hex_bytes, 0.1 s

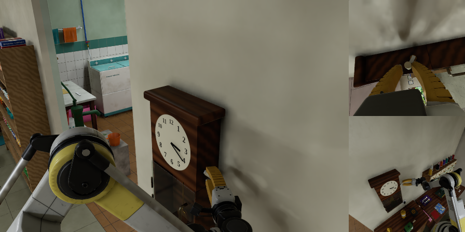R 105 556 791, -12 1 99, 0 100 -1, 26. Camera 2102, 0 41 91, 100 1 0

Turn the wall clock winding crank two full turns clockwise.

84D7C0827800800800CB7
